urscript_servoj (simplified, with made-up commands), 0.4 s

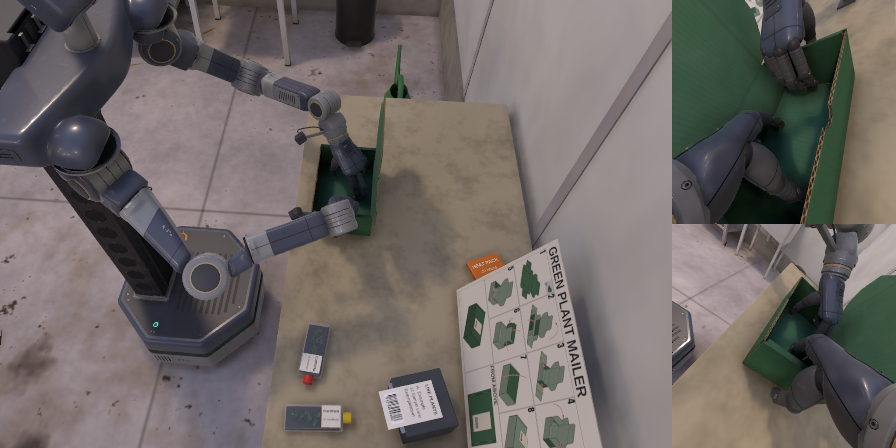R joints 29 62 -68 61 89 -77 -66, 551 -92 32, 0 0 -100, 2 100 0, 33, tips 15 23 124, 21 71 125, 4 71 125, -12 71 122, -27 73 109. L joints 29 48 -63 78 52 -64 -15, 568 62 16, 1 -2 -100, -68 73 -3, 96, tips 16 9 123, 23 -105 124, 7 -107 126, -10 -40 66, -21 -39 59. Torso joints 532. Base. Camera 592 -809 1119, -3 55 -83, 100 8 1
right: servoj([0.4980, 1.0901, -1.1876, 1.0672, 1.5545, -1.3471, -1.1512])
right: rq_move(167)
right: set_thumb([0.015, 0.023, 0.124])
right: set_index([0.021, 0.071, 0.125])
right: set_middle([0.004, 0.071, 0.125])
right: set_ring([-0.012, 0.071, 0.122])
right: set_little([-0.027, 0.073, 0.109])
left: servoj([0.5065, 0.8455, -1.0947, 1.3598, 0.9148, -1.1159, -0.2608])
left: rq_move(0)
left: set_thumb([0.016, 0.009, 0.123])
left: set_index([0.023, -0.105, 0.124])
left: set_middle([0.007, -0.107, 0.126])
left: set_ring([-0.010, -0.040, 0.066])
left: set_little([-0.021, -0.039, 0.059])
set_torso([0.532])
set_base([0.000, 0.000, 0.0000])

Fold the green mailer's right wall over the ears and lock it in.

right: servoj([0.5421, 1.1722, -1.1570, 1.1911, 1.5847, -1.4211, -1.0224])
right: rq_move(130)
right: set_thumb([0.015, 0.015, 0.124])
right: set_index([0.021, 0.079, 0.125])
right: set_middle([0.004, 0.078, 0.125])
right: set_ring([-0.012, 0.079, 0.122])
right: set_little([-0.027, 0.081, 0.109])
left: servoj([0.4949, 0.9211, -1.0544, 1.4200, 0.9421, -1.2295, -0.1913])
left: set_thumb([0.015, 0.011, 0.123])
left: set_middle([0.006, -0.106, 0.127])
